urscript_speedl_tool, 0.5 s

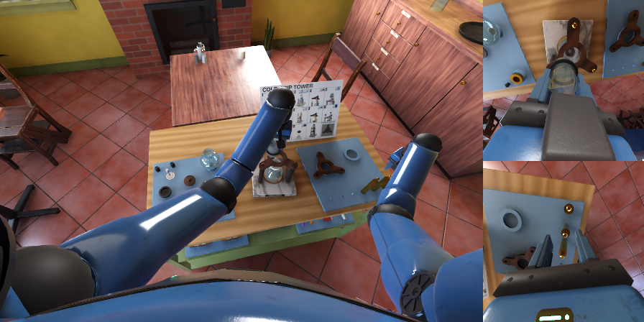R 622 740 428, 21 97 13, 50 1 -86, 45. L 122 627 480, 4 100 6, 99 -3 -16, 50. Base. Head 3 57. Camera 917, 0 84 54, 100 0 0

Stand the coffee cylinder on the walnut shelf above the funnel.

speedl(in_tool([0.006, 0.003, 0.002, 0.00, 0.01, -0.02]), a=5) # right
rq_move(133) # right
speedl(in_tool([0.029, 0.048, 0.070, 0.06, -0.12, 0.00]), a=5) # left
rq_move(133) # left
set_base([0.000, 0.000, 0.000])
set_head([0.00, 0.00])
